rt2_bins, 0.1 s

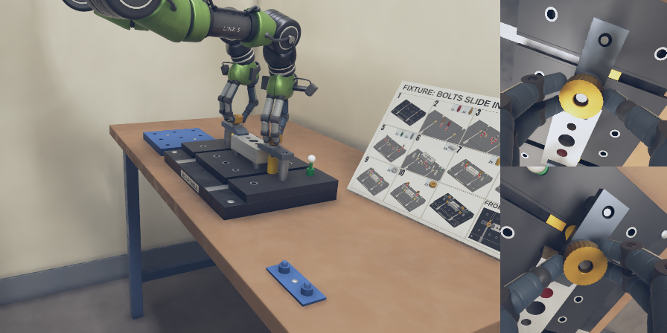R 592 -102 140, -13 -10 -99, -76 -63 16, 28, tips 0 -24 145, 12 21 146, -12 23 147. L 592 99 140, -17 -3 -99, 96 21 -17, 29, tips 0 24 145, 12 -23 146, -12 -22 146. Base. Camera 62 -956 413, 45 83 -33, 88 -47 5

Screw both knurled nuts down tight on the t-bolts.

0 128 128 128 129 127 126 227 128 128 128 128 128 128 128 128 128 128 128 128 128 128 126 226 128 128 128 128 128 128 128 128 128 128 128 128
